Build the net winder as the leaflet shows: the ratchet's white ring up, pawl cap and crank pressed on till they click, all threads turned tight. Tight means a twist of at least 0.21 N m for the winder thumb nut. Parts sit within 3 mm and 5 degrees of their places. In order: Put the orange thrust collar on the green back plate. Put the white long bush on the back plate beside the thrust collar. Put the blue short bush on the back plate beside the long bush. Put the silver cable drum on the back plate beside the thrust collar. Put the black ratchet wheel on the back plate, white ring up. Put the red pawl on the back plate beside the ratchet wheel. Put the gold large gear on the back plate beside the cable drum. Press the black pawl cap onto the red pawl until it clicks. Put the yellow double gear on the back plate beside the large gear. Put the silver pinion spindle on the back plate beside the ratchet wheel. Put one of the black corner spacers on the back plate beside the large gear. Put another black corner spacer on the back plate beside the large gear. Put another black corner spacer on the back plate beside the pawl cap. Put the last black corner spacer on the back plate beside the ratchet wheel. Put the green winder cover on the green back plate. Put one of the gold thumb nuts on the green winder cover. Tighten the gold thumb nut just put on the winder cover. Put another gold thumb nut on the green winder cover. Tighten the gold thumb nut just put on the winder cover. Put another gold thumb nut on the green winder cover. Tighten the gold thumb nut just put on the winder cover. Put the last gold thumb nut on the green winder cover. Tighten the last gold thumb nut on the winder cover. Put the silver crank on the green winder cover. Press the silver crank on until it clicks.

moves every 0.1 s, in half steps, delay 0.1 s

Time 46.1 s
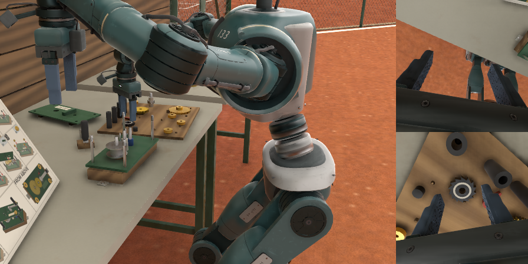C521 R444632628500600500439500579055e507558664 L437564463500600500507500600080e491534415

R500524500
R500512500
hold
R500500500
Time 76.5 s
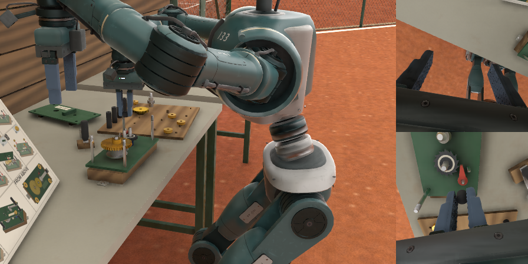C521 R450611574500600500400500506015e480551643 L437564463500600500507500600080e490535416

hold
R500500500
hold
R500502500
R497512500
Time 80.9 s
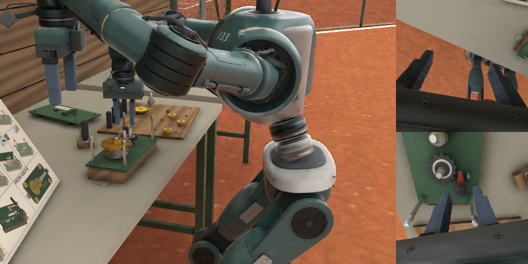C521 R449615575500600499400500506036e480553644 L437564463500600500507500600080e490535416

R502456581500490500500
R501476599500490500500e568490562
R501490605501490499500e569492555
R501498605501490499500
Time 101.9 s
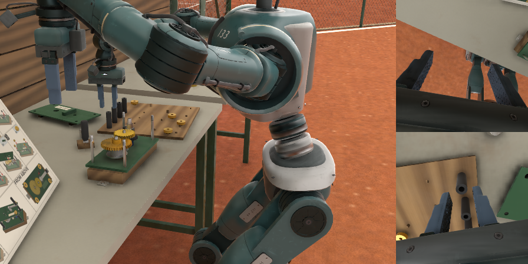C521 R429619620500600500400500509031e494554656 L437564463500600500507500600080e491534415

hold
R501510499
R501524496
R501536496e491506495
R499540499
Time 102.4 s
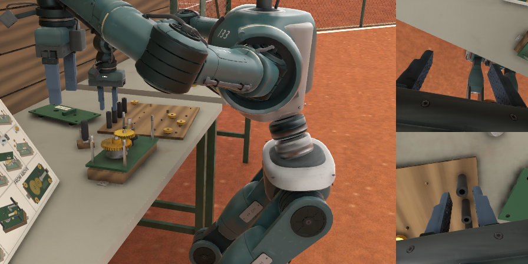C521 R429621620500600500400500509031e494555656 L437564463500600500507500600080e491534415

R500532500
R500524500
R500512500500498500500
hold
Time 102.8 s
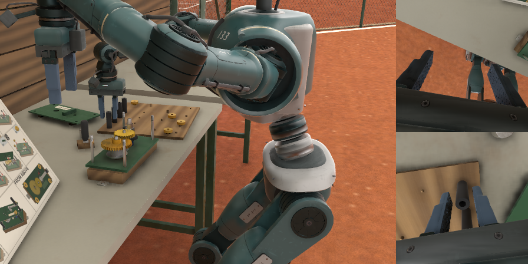C521 R429628619500600500400500509031e493557656 L437564463500600500507500600080e491535416

R500500500500500500500
R500500500500500500469
hold
hold
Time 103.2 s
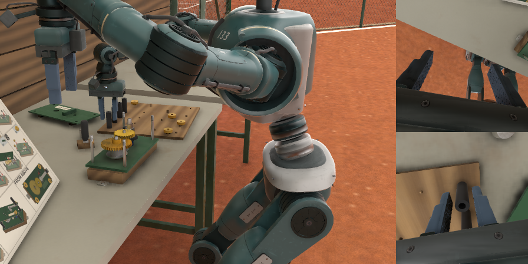C521 R429629619500600500400500509026e493557655 L437564463500600500507500600080e491535416

hold
hold
hold
R500482500
R500460500
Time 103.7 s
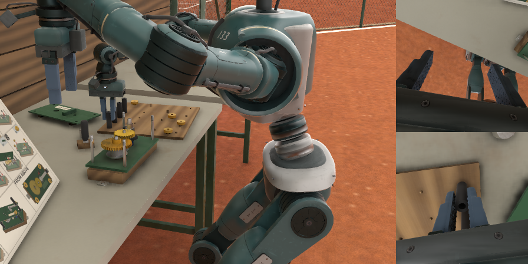C521 R429629619500600500400500509017e493557655 L437564463500600500507500600080e491535416

R500432497
R503414494
R505402483
R509398473
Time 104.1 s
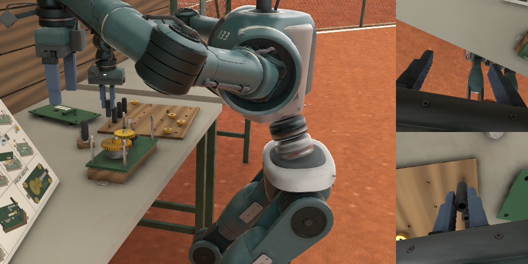C521 R429616619500600500400500509017e494553656 L437564463500600500507500600080e491535416

R514408453
R519422433e479464481
R525450414e472472474
R529474401e466480469
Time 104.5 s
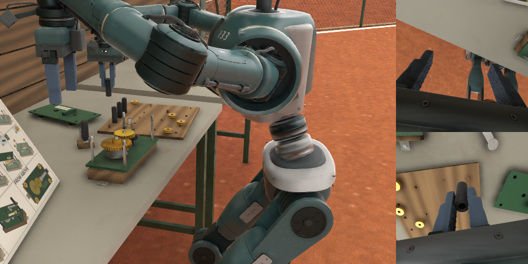C521 R432597609500600500400500508017e492546654 L437564463500600500507500600080e491534416

R531494395e462488462
R530498394e460488458
R533502394e457488449
R533498394e457492447
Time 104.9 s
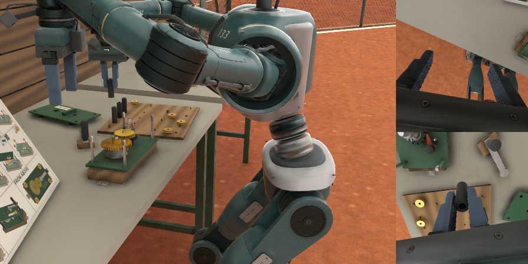C521 R438593588500600500400500509017e484542647 L437564463500600500507500600080e491534415

R531500395499498501500e457494441
R531500393e456490432
R530500394
R530500394
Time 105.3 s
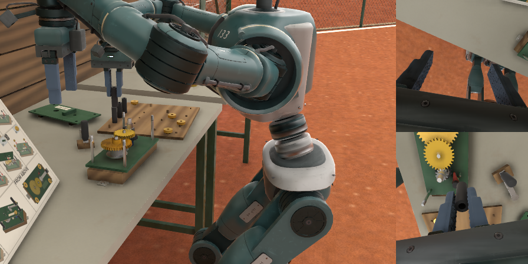C521 R444593565500600500400500508017e475540634 L437564463500600500507500600080e491534415

R530500397
R530502397
R529506401
R528510411
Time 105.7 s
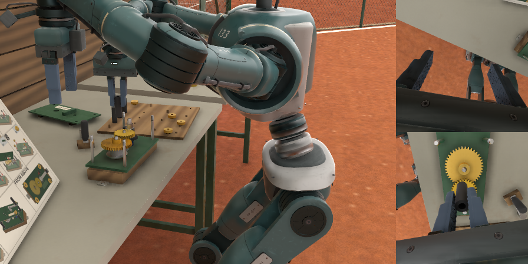C521 R450593542500600500400500508017e466538616 L437564463500600500507500600080e491534415

R520514434
R513518460
R505514483
R501506496500498500500
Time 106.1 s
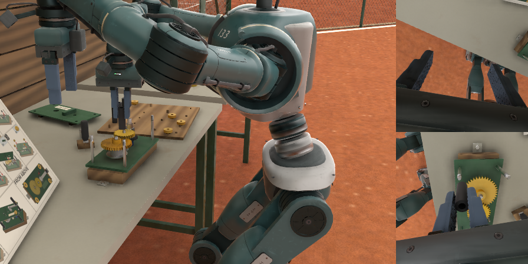C521 R455596528500600500400500508017e463539602 L437564463500600500507500600080e491534415

hold
hold
R501512501
R503522503
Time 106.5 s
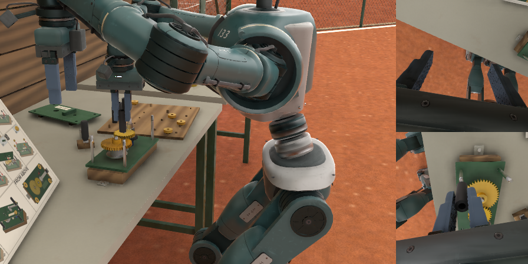C521 R455597527500600500400500507017e463540602 L437564463500600500507500600080e491534415

R501524501
R500520500
R501516499
R501514499
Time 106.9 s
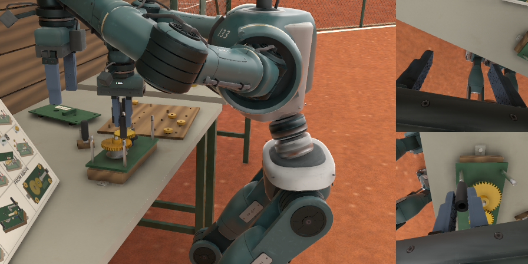C521 R455601527500600500400500507017e463542602 L437564463500600500507500600080e491534415

R500516500
R501520501
R501520501
R500518500
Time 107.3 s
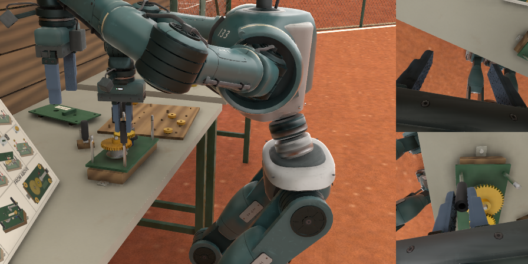C521 R455605527500600500400500507017e463544602 L437564463500600500507500600080e491534415

R500512500
hold
R500500500
hold
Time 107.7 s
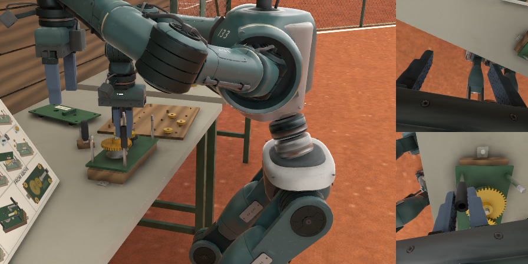C521 R455608527500600500400500507017e462545602 L437564463500600500507500600080e491534415

R500502500
R500512500
R500524500e500504500
R500536500
R499542499
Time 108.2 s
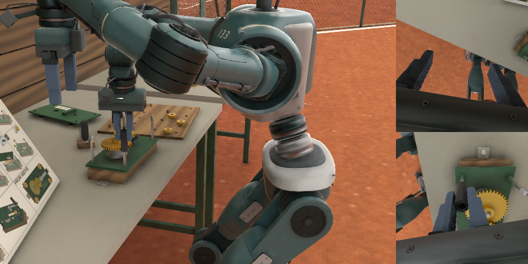C521 R455611527500600500400500507017e462546602 L437564463500600500507500600080e491534415

R500542497
R501542499
R500534500
R500522500
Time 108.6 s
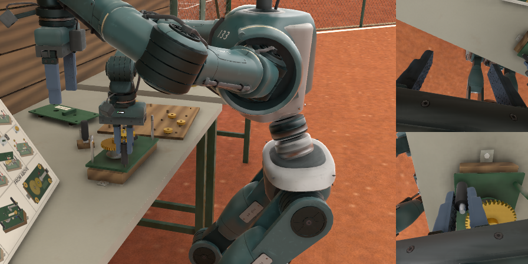C521 R455620527500600500400500507017e462550601 L437564463500600500507500600080e491534416

R500510500
hold
hold
R500504500500500500510
R500504500500500500507
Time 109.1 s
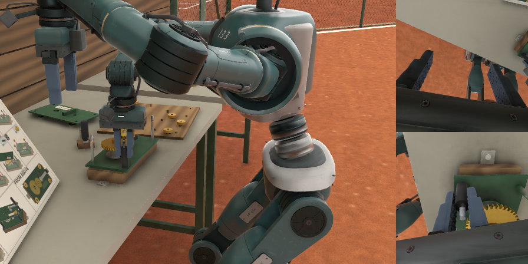C521 R455622527500600500400500507017e462552600 L437564463500600500507500600080e491534416

hold
R500498500
R500488500
R500472500
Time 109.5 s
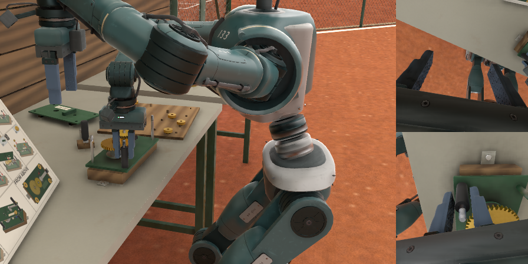C521 R455622527500600500400500507024e462552600 L437564463500600500507500600080e491534416

R500450503
R498428509
R493432531500502500507
R484456567500504500500
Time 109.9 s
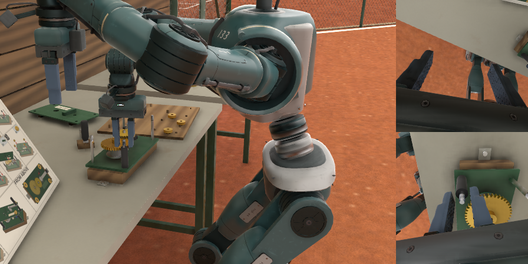C521 R455612528500600500400500507024e462547602 L437564463500600500507500600080e491534416

R477480593499504499500
R474492602499506499500
R476498603500506500500
R474500604503506500500
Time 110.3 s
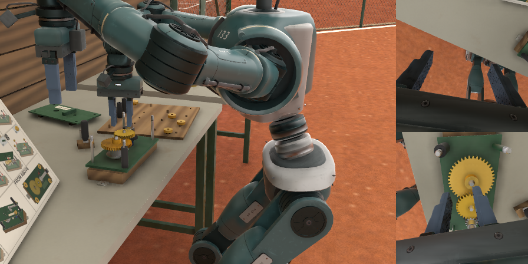C521 R451606545500600499401500510031e467544619 L437564463500600500507500600080e491534416

R473502603501504499500
R476502600501504499500e543500575
R476502603500506500500e547500570
R476500603500506500500e548500563
